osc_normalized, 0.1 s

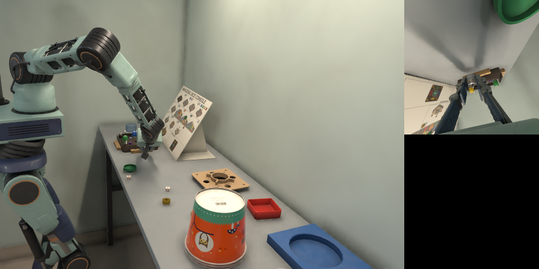R 446 -41 46, 30 75 -59, -93 37 1, 24. Base. Camera -149 -1209 543, 58 75 -31, 80 -59 7

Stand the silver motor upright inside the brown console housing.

[-0.002, 0.000, -0.028, 0.001, -0.004, -0.003, 0.72, 0.000, 0.000, 0.000]
